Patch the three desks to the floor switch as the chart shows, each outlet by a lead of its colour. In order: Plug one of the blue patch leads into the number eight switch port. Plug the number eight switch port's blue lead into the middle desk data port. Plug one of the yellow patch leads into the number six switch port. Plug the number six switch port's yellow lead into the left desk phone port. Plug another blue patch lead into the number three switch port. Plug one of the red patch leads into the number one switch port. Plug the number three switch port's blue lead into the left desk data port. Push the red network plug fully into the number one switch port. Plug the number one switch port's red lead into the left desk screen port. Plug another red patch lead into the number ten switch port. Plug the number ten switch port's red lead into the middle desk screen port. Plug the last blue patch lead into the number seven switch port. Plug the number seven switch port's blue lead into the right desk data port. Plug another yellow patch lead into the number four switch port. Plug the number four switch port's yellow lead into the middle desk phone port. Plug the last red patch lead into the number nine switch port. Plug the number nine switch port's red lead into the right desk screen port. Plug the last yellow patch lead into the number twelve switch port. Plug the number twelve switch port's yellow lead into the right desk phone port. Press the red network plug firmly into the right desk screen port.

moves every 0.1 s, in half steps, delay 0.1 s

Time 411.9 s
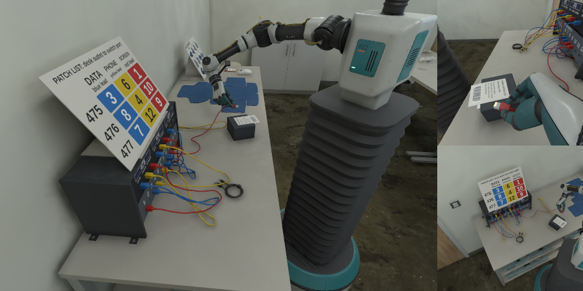C535 R514640534563576484474500403002t517535624i516559625m507545563r490543556l478542551e553561566

R445484437502540500500t502517494i503483493
R446484439500540500500t501519493i503482493
R446486441500540500500t502521492i504479492
R448488442502538500500t502522491i504478491
R448490442502538500500
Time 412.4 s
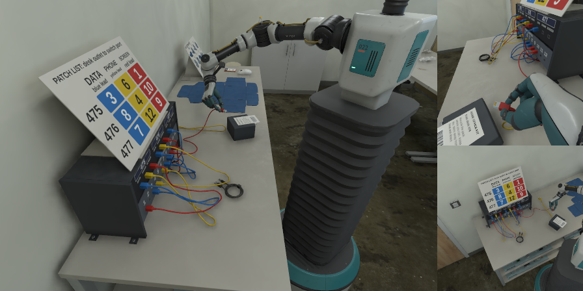C535 R499637518554576464443501418001t518536624i518559625m507545563r490543556l478542551e553560565

R450492444502540500500i501478490
R451494448504540497500
R453498452504540497500
R456500453504540499500
R460502459504538499500
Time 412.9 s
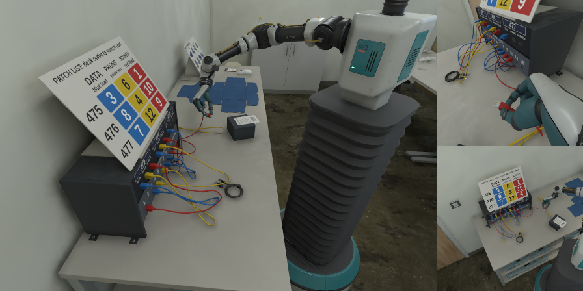C535 R485636504540576449418505442001t518536624i516559625m507545563r490543556l478542551e553563565

R463502465502536500500
R468502470502534498500
R472504473502532498500
R477502477502530498500t500519493i503482492
R480502483502530500500t500516494i503484493
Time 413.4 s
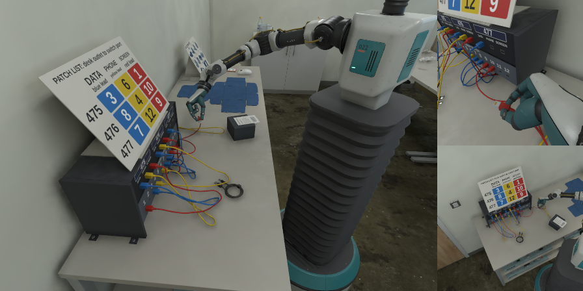C535 R475638496525576441405507469001t518536624i516559625m507545563r490543556l478542551e555571564

R484500486502528500500t499509497i501491497
R488500487500528500500
R490498487500528500500
R491498489502528500500
R492498489502530500500
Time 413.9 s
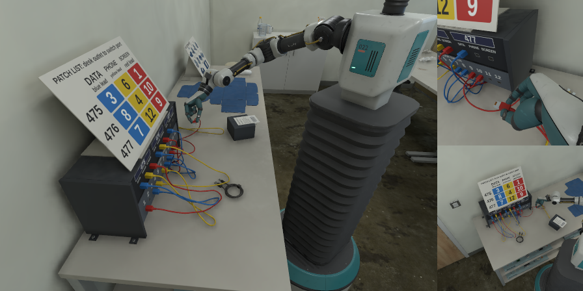C535 R471638493511577437401508493002t518536624i516560625m507545563r490543556l478542551e559579563

R494496487502532502500
R498496486502534502500t500510497i502488496
R500496484502534502500t500509497i502489496
R502496484501536504500
R504494481501538504500t499509497
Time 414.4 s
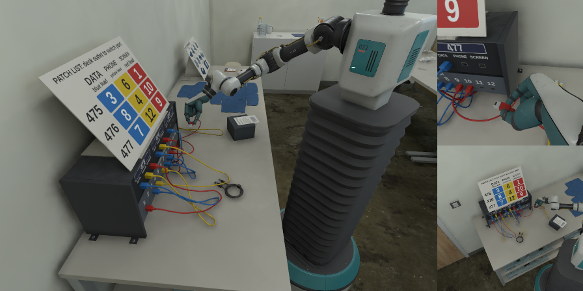C535 R469638490492578438403508522002t518535624i516559625m507545563r490543556l478542551e564592560

R504492481503540504500
R505490479503540506500t500511497
R506490481503540506500t500514496i502487496
R505490479501540504500t501516495i503485495
R503486479501538504500t501518493i503482493
